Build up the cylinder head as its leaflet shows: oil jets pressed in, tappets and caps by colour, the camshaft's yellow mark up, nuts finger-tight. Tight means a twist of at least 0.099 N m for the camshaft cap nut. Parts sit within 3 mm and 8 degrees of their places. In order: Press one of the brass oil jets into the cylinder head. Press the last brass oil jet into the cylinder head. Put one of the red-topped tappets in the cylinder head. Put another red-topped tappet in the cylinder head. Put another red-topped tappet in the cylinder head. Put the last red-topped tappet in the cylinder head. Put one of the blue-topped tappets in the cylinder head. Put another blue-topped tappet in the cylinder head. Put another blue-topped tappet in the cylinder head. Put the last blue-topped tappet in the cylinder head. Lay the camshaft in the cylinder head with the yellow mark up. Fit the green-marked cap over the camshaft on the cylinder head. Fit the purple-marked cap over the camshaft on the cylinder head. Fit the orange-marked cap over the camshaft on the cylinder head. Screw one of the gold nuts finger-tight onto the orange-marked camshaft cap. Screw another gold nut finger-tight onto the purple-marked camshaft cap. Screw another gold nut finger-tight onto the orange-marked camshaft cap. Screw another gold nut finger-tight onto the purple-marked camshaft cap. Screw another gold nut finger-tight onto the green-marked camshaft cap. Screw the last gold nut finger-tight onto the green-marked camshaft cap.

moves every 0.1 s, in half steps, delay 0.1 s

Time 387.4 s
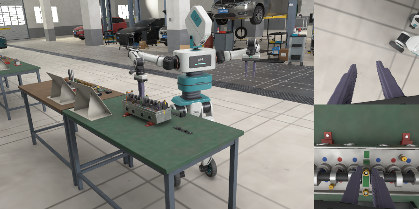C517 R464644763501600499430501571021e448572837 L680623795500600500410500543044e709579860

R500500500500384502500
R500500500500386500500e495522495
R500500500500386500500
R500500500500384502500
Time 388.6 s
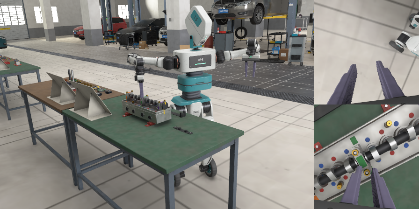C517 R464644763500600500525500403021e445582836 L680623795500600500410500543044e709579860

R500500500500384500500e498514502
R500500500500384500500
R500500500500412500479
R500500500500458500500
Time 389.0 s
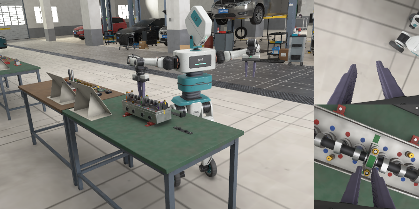C517 R464644763499600500589501455021e445584835 L680623795500600500410500543044e709579860

hold
hold
hold
R500500502500500500500
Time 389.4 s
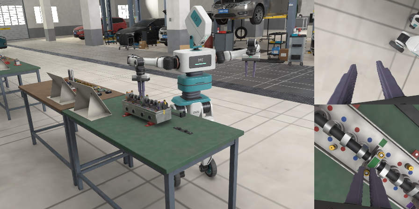C517 R464644763500600500593500464012e445584835 L680623795500600500410500543044e709579860

R500500502500526500500e500504500
R500500500500574500500
R500500500500606500500e500494502
R500500502500614500500
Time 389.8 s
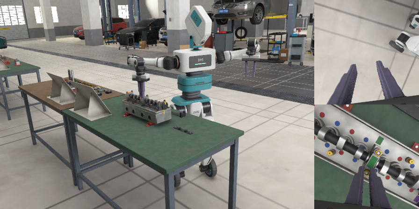C517 R464644763500600500575500433012e445584835 L680623795500600500410500543044e710579860

R500500502500616500500
R500500502500616500500e502490502
R500500502500616500500
R500500502500616500500
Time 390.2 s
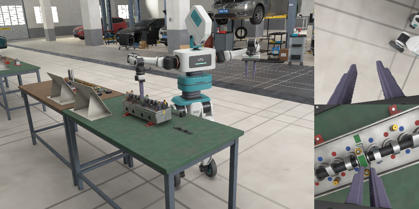C517 R464644763500600500486500401012e446581836 L680623795500600500410500543044e710579860

R500500502500618498500
R500500502500618498500e504486501
R500500502502616500500
R500500502502616500500e502486500
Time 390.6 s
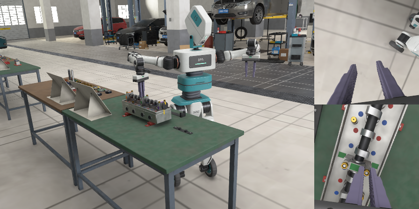C517 R464644763500600499421500439012e446577836 L680623795500600500410500543044e709579860

R500500502502616500500
R500500502500616500500e504484501
R500500502500616498500
R500500502500616498500e504484501
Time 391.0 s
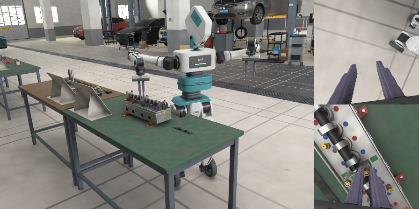C517 R464644763500600500406500533012e447574836 L680623795500600500410500543044e709579860

R500500502500618500500
R500500502500618500500
R500500502500616498500e506482499
R500500502500616498500
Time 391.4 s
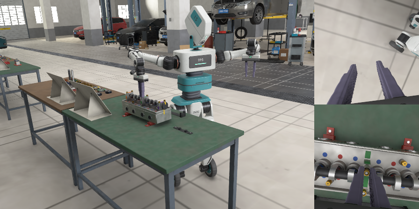C517 R464644763500600499456500590012e448569836 L680623795500600500410500543044e709579860

R500500502502616498500e505482497
R500500502502616500500
R500500502500592500500
R500500502500546500500
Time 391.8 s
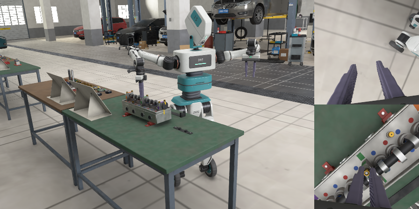C517 R464644763500600500543500590013e450565836 L680623795500600500410500543044e709579860

R502500502500514500500
hold
hold
R500500500500502500510
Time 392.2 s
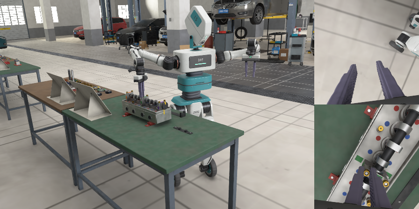C517 R464644763500600500548500588013e450564836 L680623795500600500410500543044e709579860

R500500500500502500508
hold
hold
hold
hold
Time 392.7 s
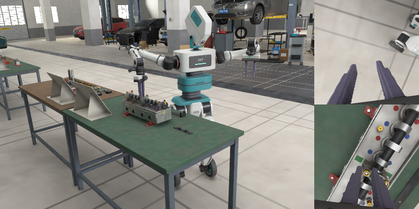C517 R464644763500600500548500588021e450564836 L680623795500600500410500543044e709579860

R502490500
R502472500
R500444500500494500500e503498507
R498418500500486500500e501502504
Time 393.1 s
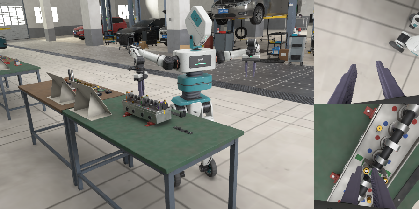C517 R464636763499600500546501589021e450564837 L680623795500600500410500543044e709579860

R504404499500474500523
R518402499502460498500
R543420496502452498540
R572450490500450500540
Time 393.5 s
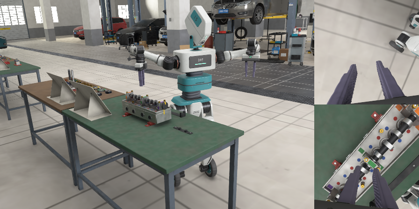C517 R471617762500600499517501598059e450563834 L680623795500600500410500543044e709579860

R593478487500450500540
R603494486502450500532
R605500487502450498512e492498414
R605502487500450498500e501490411
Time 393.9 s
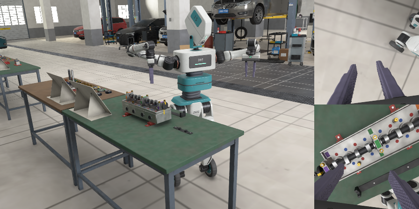C517 R490615760499600500484500599100e447563819 L680623795500600500410500543044e709579860

R601502488500452498500e504496404
R592500489500456498500e510500402
R587500488501458496500e525474425
R587500488501460496500e540442445
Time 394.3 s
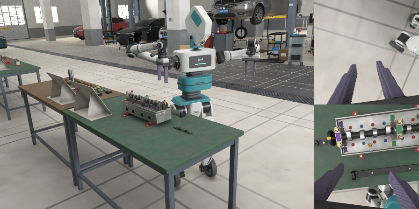C517 R510615757499600500452499588100e450559800 L680623795500600500410500543044e709579860

R587500488500462498500
R568502492500476498500
R543502494501492496500
R521500497
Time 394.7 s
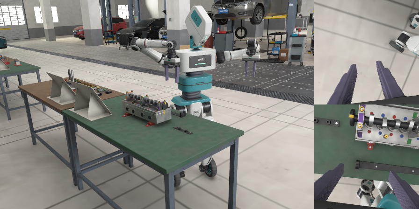C517 R524615755499600501437499578100e460546792 L680623795500600500410500543044e710579860

R508500499
hold
hold
hold
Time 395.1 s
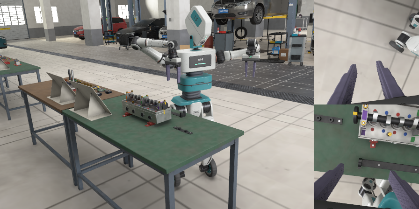C517 R525615755500600500437499578100e460546792 L680623795500600500410500543044e709579860

hold
hold
hold
hold
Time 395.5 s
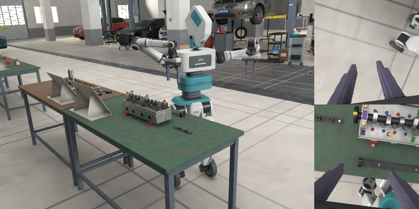C517 R525615755500600500437500578100e460546792 L680623795500600500410500543044e709579860

hold
hold
hold
hold
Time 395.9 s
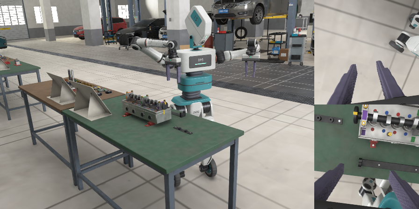C517 R525615755500600500437500578100e460546792 L680623795500600500410500543044e709579860

done
